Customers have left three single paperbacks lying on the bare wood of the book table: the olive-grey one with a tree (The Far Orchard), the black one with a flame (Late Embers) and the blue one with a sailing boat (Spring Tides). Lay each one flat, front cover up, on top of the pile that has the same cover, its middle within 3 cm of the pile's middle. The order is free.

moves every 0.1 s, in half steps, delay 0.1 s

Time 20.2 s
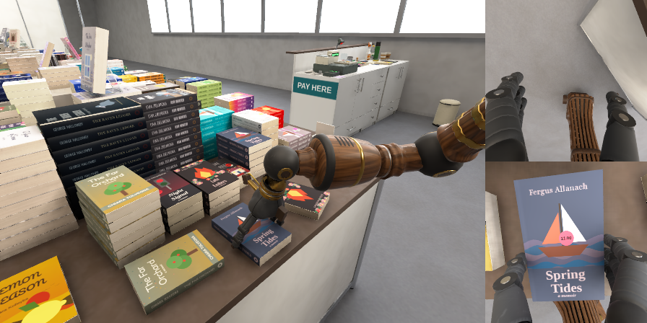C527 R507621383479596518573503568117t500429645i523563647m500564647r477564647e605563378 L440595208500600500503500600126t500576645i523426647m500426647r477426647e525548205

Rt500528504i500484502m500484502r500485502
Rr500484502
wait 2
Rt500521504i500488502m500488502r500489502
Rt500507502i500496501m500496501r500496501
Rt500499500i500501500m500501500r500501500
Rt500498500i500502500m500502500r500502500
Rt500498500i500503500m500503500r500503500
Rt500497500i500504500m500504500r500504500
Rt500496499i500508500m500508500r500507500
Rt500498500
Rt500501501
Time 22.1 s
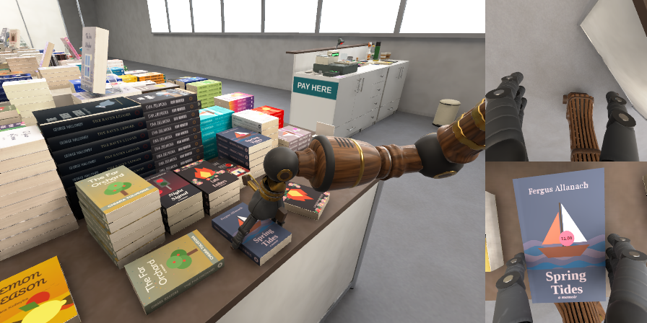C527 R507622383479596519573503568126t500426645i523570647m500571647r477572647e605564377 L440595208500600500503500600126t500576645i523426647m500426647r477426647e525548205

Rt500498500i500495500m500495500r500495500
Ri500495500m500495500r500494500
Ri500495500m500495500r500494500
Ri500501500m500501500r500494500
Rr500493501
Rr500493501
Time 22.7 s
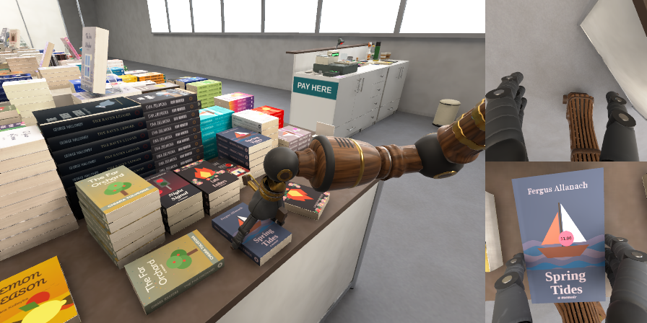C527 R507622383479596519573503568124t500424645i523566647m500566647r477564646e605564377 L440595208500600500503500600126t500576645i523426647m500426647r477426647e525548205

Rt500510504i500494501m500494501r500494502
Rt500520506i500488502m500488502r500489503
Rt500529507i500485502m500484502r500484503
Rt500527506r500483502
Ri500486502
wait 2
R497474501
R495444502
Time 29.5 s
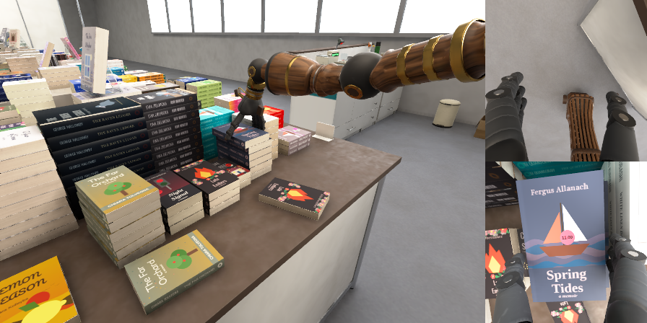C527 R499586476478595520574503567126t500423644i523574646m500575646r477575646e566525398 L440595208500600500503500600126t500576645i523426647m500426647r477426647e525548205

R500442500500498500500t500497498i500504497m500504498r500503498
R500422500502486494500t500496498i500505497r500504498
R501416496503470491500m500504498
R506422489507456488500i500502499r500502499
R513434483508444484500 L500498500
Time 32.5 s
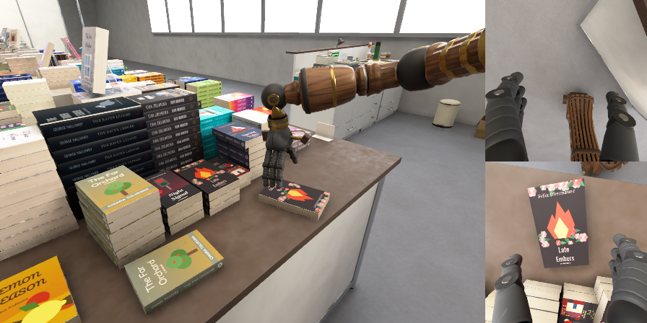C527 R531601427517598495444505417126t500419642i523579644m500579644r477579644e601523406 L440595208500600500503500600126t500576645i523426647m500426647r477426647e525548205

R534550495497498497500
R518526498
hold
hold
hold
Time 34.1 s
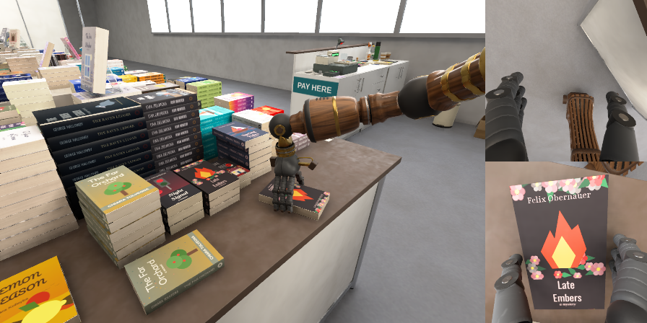C527 R538622425520598492448504415126t500420643i523579644m500579644r477578644e603538399 L440595208500600500503500600126t500576645i523426647m500426647r477426647e525548205

Rt500501501i500494502m500495502r500495501
Rt500495498i500494501r500494500
Ri500494500m500495501r500495500
Rm500494500r500495500
Ri500496500m500495500r500494500
Ri500495500m500496500
Ri500495500m500495500r500494500
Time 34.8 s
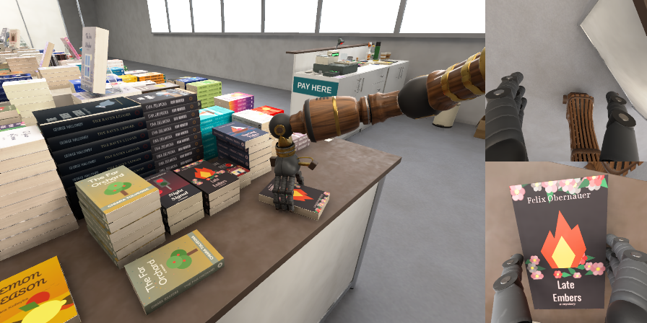C527 R538622425519598492448504415126t500420643i523566647m500567647r477566646e603537399 L440595208500600500503500600126t500576645i523426647m500426647r477426647e525548205

Ri500495500m500495500r500494501
Ri500501500m500496500r500499501
Rm500496500
Rt500509504i500497500m500498500r500496501
Rt500519507i500491501m500493501r500491501
Rt500528508i500486502m500488502r500485502
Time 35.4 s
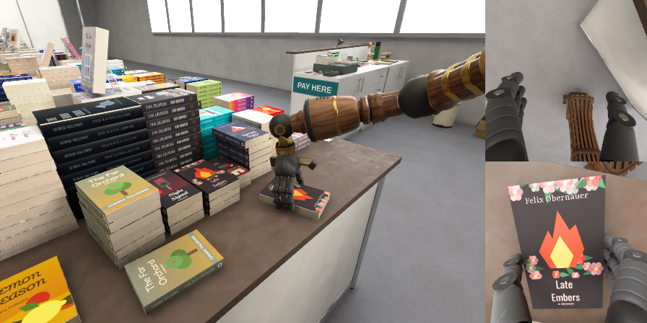C527 R538622425519598492448503415122t500422644i523563647m500562646r477564647e603537400 L440595208500600500503500600126t500576645i523426647m500426647r477426647e525548205

Rt500530507i500486502m500485502r500484502
R501502498i500485502m500484502r500484502
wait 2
R497476497
R492446497500504500500
R478422496506524502500
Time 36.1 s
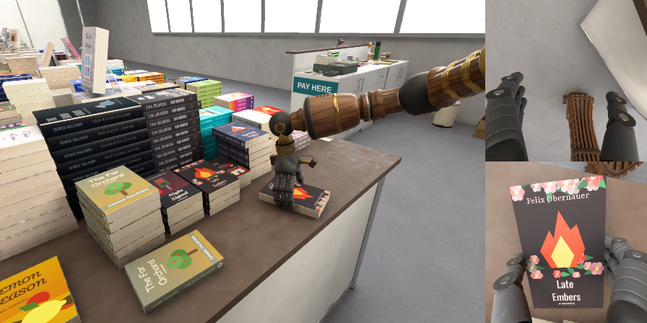C527 R538618425520598492448504415119t500425645i523562647m500562646r477563647e603536400 L440595208500600500503500600126t500576645i523426647m500426647r477426647e525548205

R465412491512546502500
R457420484514560503500
R456438482514566503500t500527506i500484502r500483502
R456454480512568502500
R456464480511570504500
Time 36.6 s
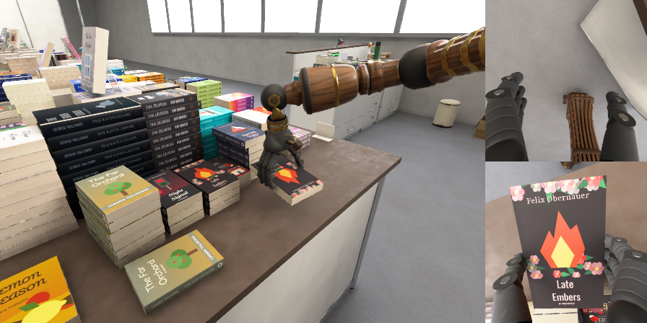C527 R528599422514599496413510451119t500425645i523562647m500562646r477562647e601522406 L440595208500600500503500600126t500576645i523426647m500426647r477426647e525548205

R458470480513570505500
R461472479511570504500
R463472480511570506500
R465474481510570508500
R466476481508570507500
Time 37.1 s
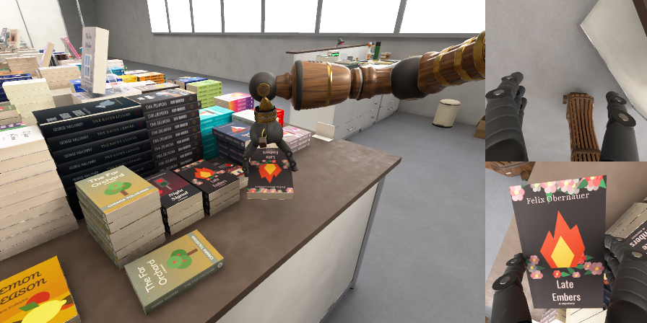C527 R517592417508600499401509511119t500425644i523562647m500562646r477562647e597528404 L440595208500600500503500600126t500576645i523426647m500426647r477426647e525548205

R465476485506568507500t500526506m500483502
R462478486505568508500
R461480490505570508500
R458482493505570508500
R455486494505570510500
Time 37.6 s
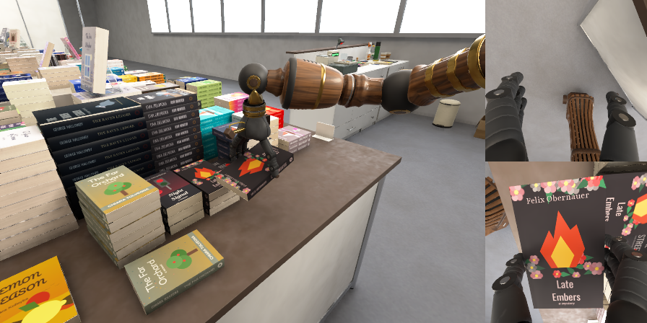C527 R505586413501600502434499575119t500425644i523562647m500562647r477562647e591534400 L440595208500600500503500600126t500576645i523426647m500426647r477426647e525548205

R455488500503570510500
R453492506503570510500
R452496510502568511500
R451498516500568513500
R453502523500568513500
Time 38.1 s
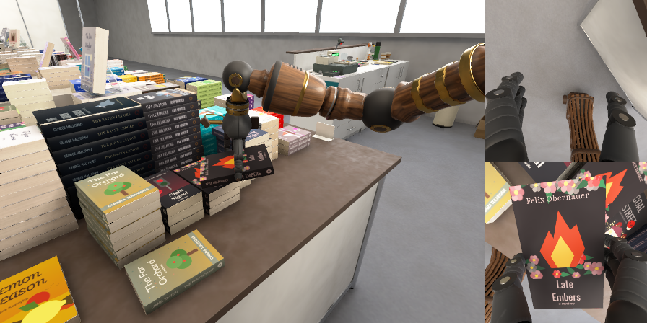C527 R492585415494600506496494600119t500425644i523562647m500562647r477562647e579543393 L440595208500600500503500600126t500576645i523426647m500426647r477426647e525548205

R454508528500568513500
R451514533499568515500t500525506
R451518541498568516500
R450524550496562516500
R451526552497552514500
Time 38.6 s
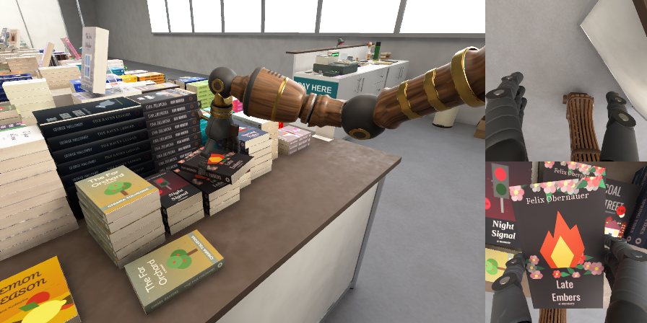C527 R478589425487599510558500581119t500425644i523562647m500562647r477562647e565544386 L440595208500600500503500600126t500576645i523426647m500426647r477426647e525548205

R458520544500530511500
R470514534
R485506518503500503500
hold
hold
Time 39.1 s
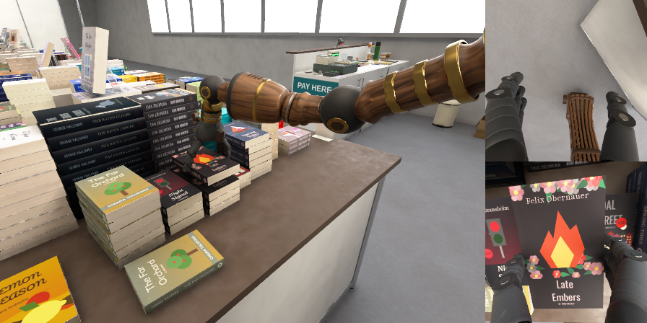C527 R469594434483598512573504569119t500425644i523562647m500562647r477562647e552539382 L439595208500600500503500600126t500576645i523426647m500426647r477426647e525548205

hold
R502496501
hold
hold
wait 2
R504514501
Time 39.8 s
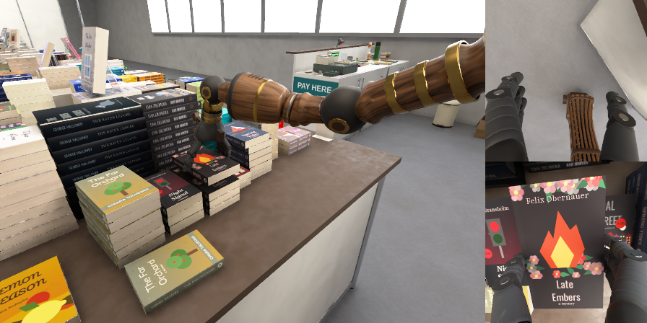C527 R469594434483598512572504569119t500425644i523562647m500562647r477562647e553539382 L440595208500600500503500600126t500576645i523426647m500426647r477426647e525548205

R505532504
R504532501t500524506r500483502
R502522501t500518506i500488502m500488502r500487502
Rt500506502i500496501m500496501r500496501
Rt500499500i500501500m500501500r500501500
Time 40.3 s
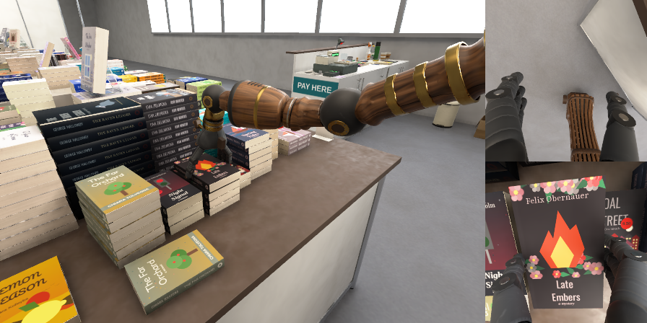C527 R470601434483598512572504569120t500424644i523561647m500562647r477562647e552540381 L439595208500600500503500600126t500576645i523426647m500426647r477426647e525548205

R500496500t500499500i500502500m500502500r500502500
R500494500t500498500i500503500m500503500r500503500
Rt500497499i500504500m500504500r500504500
Rt500491495i500515497m500514497r500515497
Rt500493496i500516496m500516496r500516496
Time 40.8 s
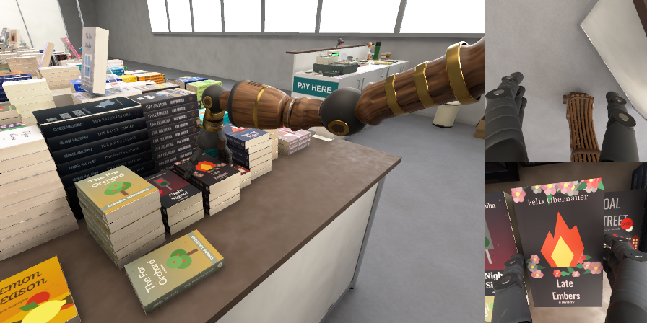C527 R470601434483598512572504569126t500421643i523565647m500566647r477566647e552540381 L440595208500600500503500600126t500576645i523426647m500426647r477426647e525548205

Rt500497498i500512496
hold
hold
Rt500501500
hold
R500494500
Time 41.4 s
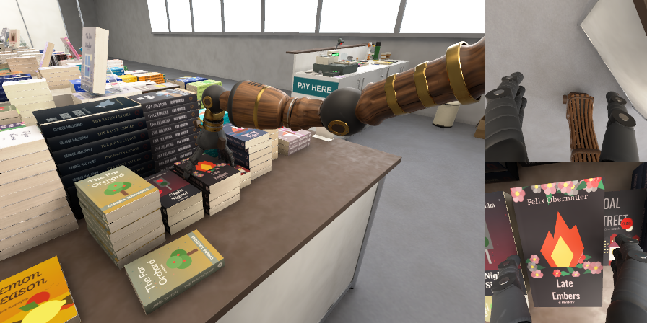C527 R470601434483598512572504569126t500417640i523581642m500581643r477581643e552540381 L440595208500600500503500600126t500576645i523426647m500426647r477426647e525548205

R500474500
R501448496500498500500t500501501m500499500r500499500
R502432482500490500500
R503430463499482497500
R504454437499474497500
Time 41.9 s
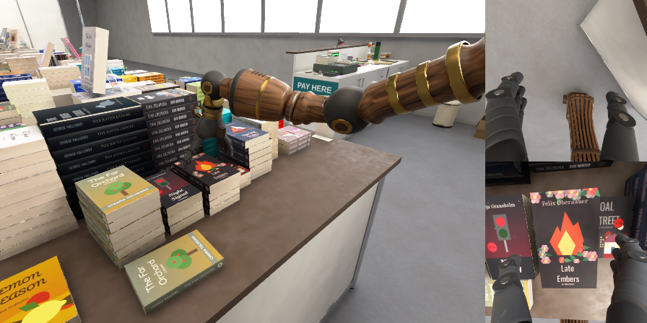C527 R470589432482598512569504573126t500417641i523581642m500580643r477580643e555540383 L440595208500600500503500600126t500576645i523426647m500426647r477426647e525548205

R503482412499466497500m500501500
R503502401497458497500
R503510399497452497500
R504514397496450499500
R504512397496448500500
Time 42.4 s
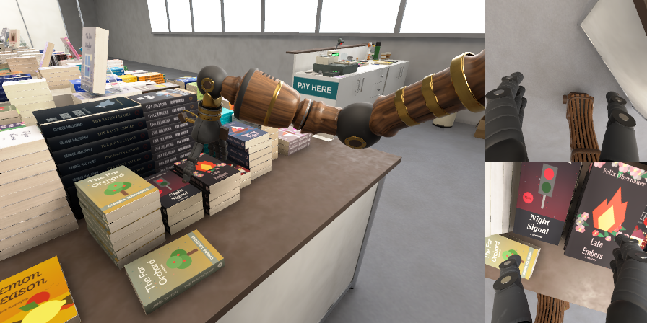C527 R471586407482598504537503593126t500418641i523581642m500581643r477580643e561547381 L440595208500600500503500600126t500576645i523426647m500426647r477426647e525548205

R505512400497446501500
R505512400497444501500
R505512400497446501500
R503512401499448504500
R500516402498448506500
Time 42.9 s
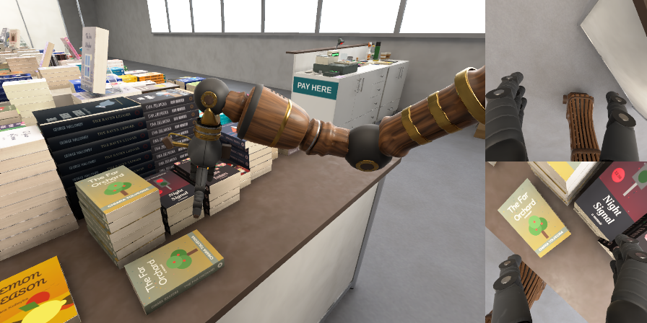C527 R472590379481598493486504599126t500418641i523581642m500581643r477580643e564557374 L440595208500600500503500600126t500576645i523426647m500426647r477426647e525548205

R496522407498452506500
R487540420498458506500
R477556442498462506500
R467566473498468506500
R463568501498474506500
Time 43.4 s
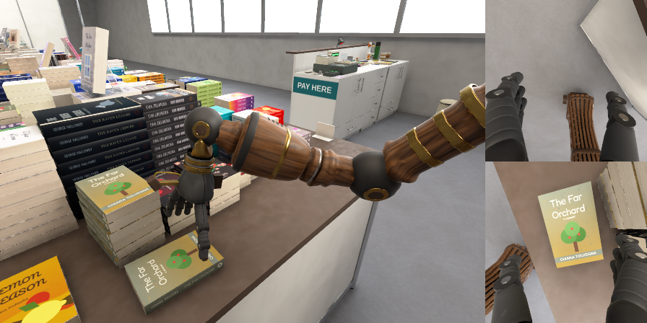C527 R468601358480597483447504585126t500418641i523581642m500581643r477580643e563566360 L440595208500600500503500600126t500576645i523426647m500426647r477426647e525548205

R468556516499482504500
R479538518501492503500
R490518511501498503500
hold
hold
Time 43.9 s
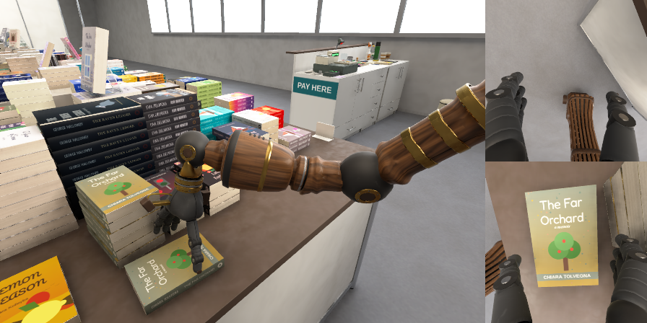C527 R462612360480596480437503578126t500418641i523581642m500581643r477580643e557564356 L440595208500600500503500600126t500576645i523426647m500426647r477426647e525548205

hold
R499520502
R497540501
R498544499
R501534498
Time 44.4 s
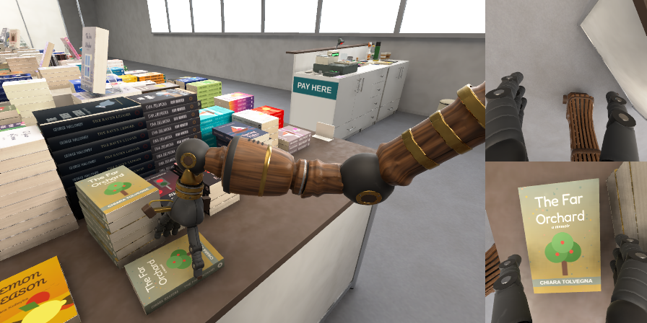C527 R461617360480596481437503578126t500418641i523581642m500581643r477580643e557565355 L440595208500600500503500600126t500576645i523426647m500426647r477426647e525548205

R503520499
R502506501
hold
Rt500504502i500496502m500494503r500496502
Rt500505503i500495503m500493504r500495503
Rm500493503
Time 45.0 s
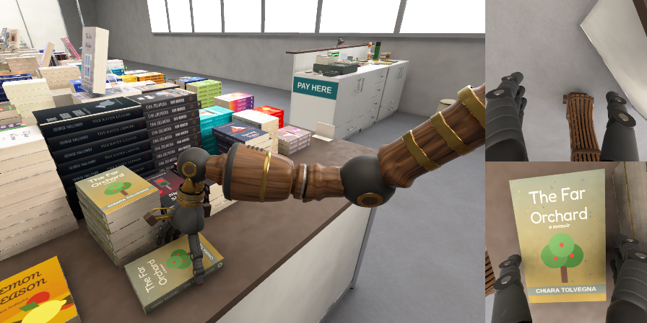C527 R462621360480596481437503578126t500418641i523581643m500580643r477580643e557565354 L440595208500600500503500600126t500576645i523426647m500426647r477426647e525548205

Rt500504502i500496502m500494501r500496502
Rt500499499i500495502m500494501r500495502
Rt500498499m500495500r500495501
Ri500495501m500495500r500494500
Ri500494500m500495500r500495500
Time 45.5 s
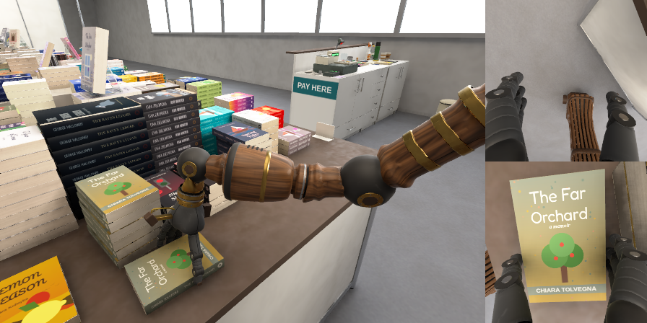C527 R462621360480596481437503578126t500420642i523573646m500570647r477572647e557565354 L440595208500600500503500600126t500576645i523426647m500426647r477426647e525548205

Ri500495500m500495500r500496500
Ri500495500m500495500r500495500
Ri500495500m500501500
Ri500495500m500501500r500496500
Ri500496500r500501500
Rt500512505i500498501m500496501r500497501
Rt500522508i500494502m500490502r500492502
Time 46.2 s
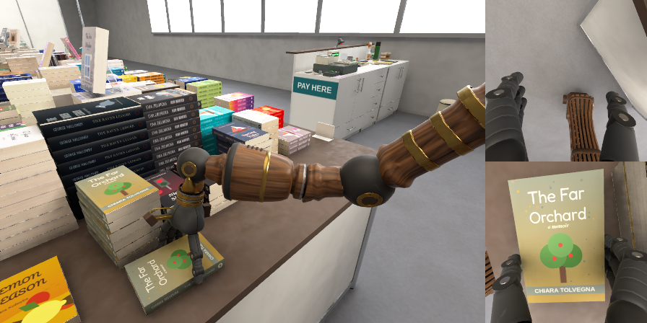C527 R461621360480596481437503578126t500418642i523564646m500566646r477565647e557565354 L440595208500600500503500600126t500576645i523426647m500426647r477426647e525548205

Rt500530509i500488502m500486502r500486502
Rt500530508i500484502m500485502r500485502
Rm500484502r500484502
Rt500529508
hold
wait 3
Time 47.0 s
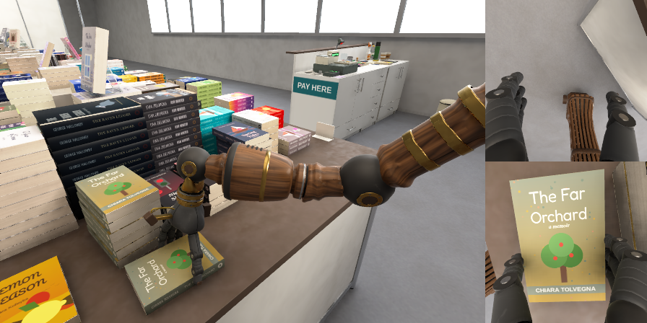C527 R462621360480596480437503578124t500422643i523563647m500564647r477564647e557565354 L440595208500600500503500600126t500576645i523426647m500426647r477426647e525548205

R500502500
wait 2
R500476500
R500446500
R500416496
R503398491
R506392483501510498500
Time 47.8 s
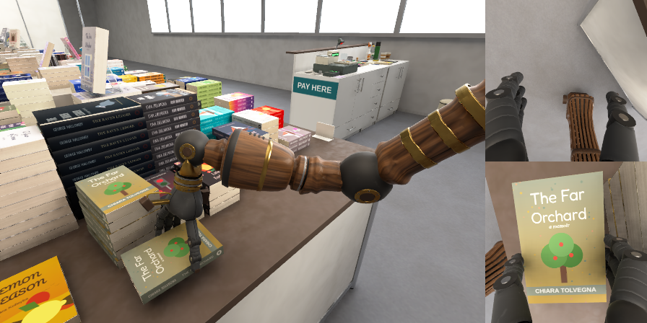C527 R462608360480596481437503578124t500422644i523563647m500564647r477564647e557564356 L439595208500600500503500600126t500576645i523426647m500426647r477426647e525548205

R507394475503522497500t500528508
R505396470503536499500
R500396472503550499500
R488400481501560503500
R472406494500564506500
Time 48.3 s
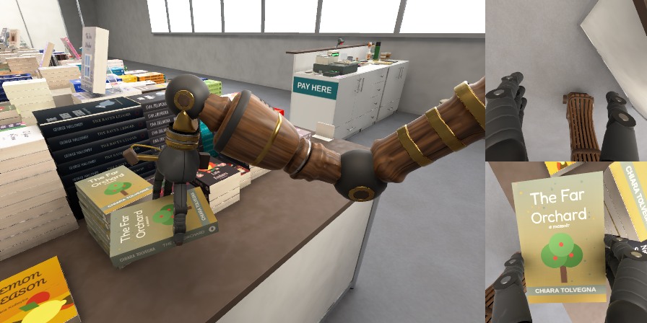C527 R462580354476597491466501594124t500422644i523563647m500564647r477564647e554563355 L440595208500600500503500600126t500576645i523426647m500426647r477426647e525548205

R453428519499566502500
R437452538497566497500
R427478552497566497500
R425496558499564502500
R426510562500562506500
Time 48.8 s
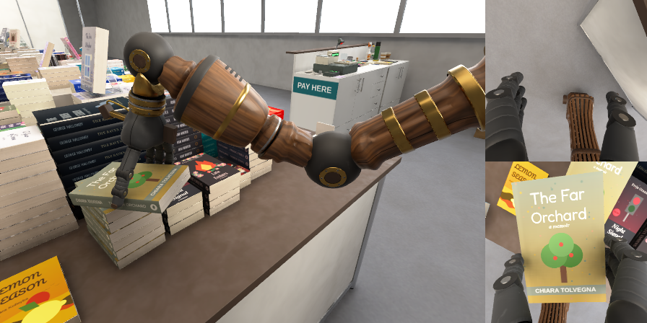C527 R446567363476597505529502596124t500422644i523563647m500564647r477564647e538551350 L439595208500600500503500600126t500576645i523426647m500426647r477426647e525548205

R430516564501558509500
R435518559503544510500
R440518553505532508500t500527508
R449514545504520506500
R462510535504508506500
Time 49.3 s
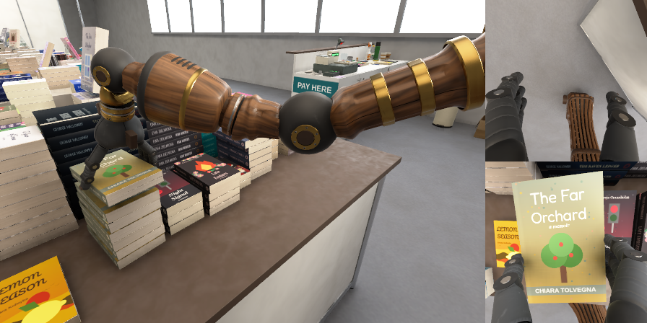C527 R428572379476595518566503575124t500422644i523563647m500564647r477564647e525534348 L440595208500600500503500600126t500576645i523426647m500426647r477426647e525548205

R477504521
R493500508
R499496502
hold
hold
R502510501
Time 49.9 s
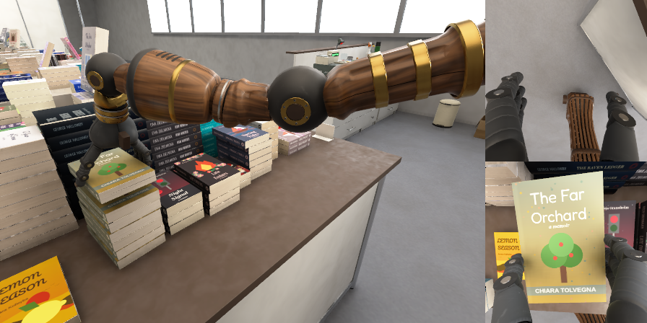C527 R424574383474595519568503574124t500422644i523563647m500564647r477564647e521525348 L440595208500600500503500600126t500576645i523426647m500426647r477426647e525548205

R504526501t500526508r500484503
R504532501
R502524501t500524507
R501512498t500511504i500493501m500493501r500493501
Rt500499500i500501500m500501500r500500499
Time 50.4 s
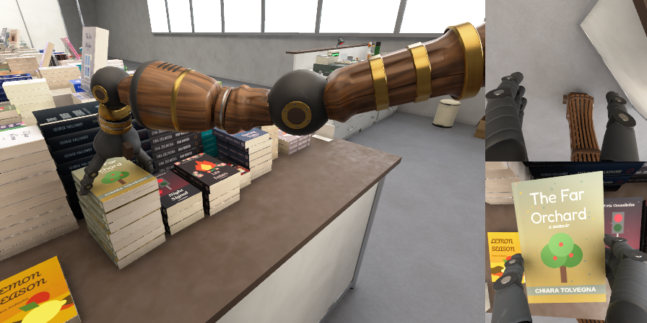C527 R424580384474595519568503574124t500422643i523563647m500563647r477564647e522526348 L440595208500600500503500600126t500576645i523426647m500426647r477426647e525548205

R501498498t500499500i500502500m500502500r500502500
R500496500t500498499i500503500m500503500r500503500
Rt500497498i500504500m500504500r500504500
Rt500493495i500513497m500513497r500512497
Rt500490493i500517494m500516494r500516494
